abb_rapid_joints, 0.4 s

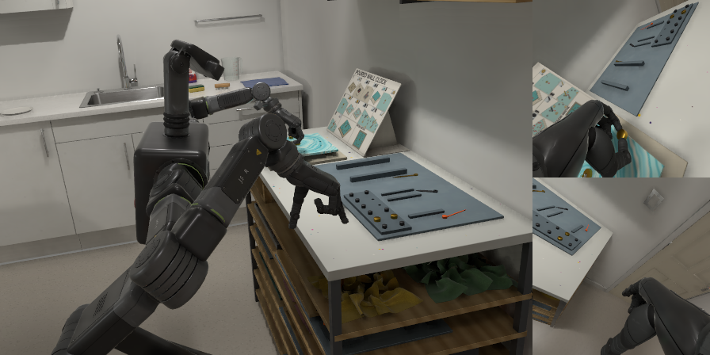R joints 130 91 -82 135 93 -92 44, 339 -338 186, 0 1 -100, 100 0 0, 65, tips 15 -9 124, 15 99 126, 7 44 74, -10 40 66, -21 39 60. L joints 95 102 -78 101 107 -65 -25, 387 519 82, 1 0 -100, -93 37 -1, 6, tips 17 -32 107, 18 -60 108, 6 -45 63, -10 -43 56, -22 -42 51. Torso joints 207. Base. Camera 181 -1267 645, 5 93 -36, 99 -9 -7
T_ROB_R: MoveAbsJ [129.5,90.6,-81.8,134.8,92.7,-92.2,44.4], vmax, fine, tool0;
T_ROB_R: g_MoveTo 64.9;
T_ROB_R: Set_thumb [15.4,-8.8,124.1];
T_ROB_R: Set_index [15.0,98.5,125.9];
T_ROB_R: Set_middle [6.5,43.6,74.4];
T_ROB_R: Set_ring [-9.6,40.3,65.7];
T_ROB_R: Set_little [-21.4,39.3,59.6];
T_ROB_L: MoveAbsJ [94.9,102.1,-78.2,101.0,107.3,-64.8,-24.7], vmax, fine, tool0;
T_ROB_L: g_MoveTo 5.7;
T_ROB_L: Set_thumb [17.2,-31.7,106.6];
T_ROB_L: Set_index [18.0,-60.3,108.3];
T_ROB_L: Set_middle [6.2,-44.6,63.1];
T_ROB_L: Set_ring [-10.0,-43.2,55.6];
T_ROB_L: Set_little [-21.9,-42.2,50.7];
Set_torso [207.3];
Set_base [0.0,0.0,0.0];

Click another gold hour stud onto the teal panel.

T_ROB_R: MoveAbsJ [129.2,90.7,-82.2,135.0,92.3,-91.8,44.5], vmax, fine, tool0;
T_ROB_R: g_MoveTo 64.6;
T_ROB_R: Set_thumb [15.3,-8.9,124.3];
T_ROB_R: Set_index [14.9,102.5,125.0];
T_ROB_R: Set_middle [6.6,43.7,73.7];
T_ROB_R: Set_ring [-9.7,40.3,65.1];
T_ROB_R: Set_little [-21.2,39.4,59.6];
T_ROB_L: MoveAbsJ [97.4,105.0,-81.6,85.2,114.3,-70.8,-43.9], vmax, fine, tool0;
T_ROB_L: g_MoveTo 0.0;
T_ROB_L: Set_thumb [16.8,-36.6,103.5];
T_ROB_L: Set_index [19.3,-50.8,103.5];
T_ROB_L: Set_middle [6.3,-44.6,63.1];
T_ROB_L: Set_ring [-10.1,-43.5,55.5];
T_ROB_L: Set_little [-21.1,-41.4,51.2];
Set_torso [209.5];
Set_base [0.0,-0.1,0.0];
